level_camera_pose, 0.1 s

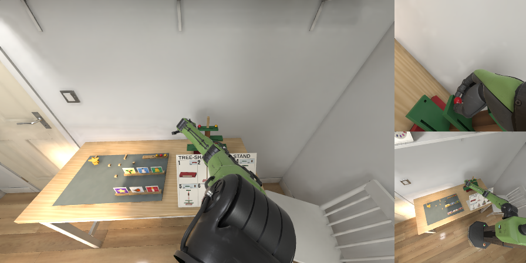R -25 610 717, 33 94 11, -2 -11 99, 12, tips 16 34 124, 24 62 126, 6 59 125, -10 43 56. Base. Head -60 39. Camera 782, 0 63 78, 100 0 0
R494653429533594511498489599012t500500500i500500500m500500500r500500500 B500500500 E500500

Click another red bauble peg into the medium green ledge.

R494653429533594511498489599011t500499500m500501500r500499501
